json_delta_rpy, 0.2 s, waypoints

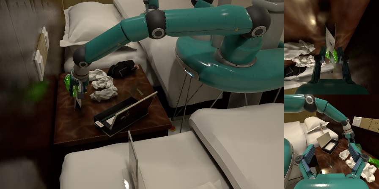R 374 -152 235, 49 87 -7, 87 -49 2, 96. L 692 -14 25, 21 -41 -89, 97 0 23, 34. Camera 629 910 608, -20 -80 -56, -97 24 0

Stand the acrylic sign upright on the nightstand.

{"right": {"position": {"x": -0.6, "y": 0.0, "z": 0.3}}, "left": {"position": {"x": -5.6, "y": 12.7, "z": 26.4}, "rotation": {"roll": -0.2, "pitch": -0.2, "yaw": -0.2}, "grip": 0.50}}
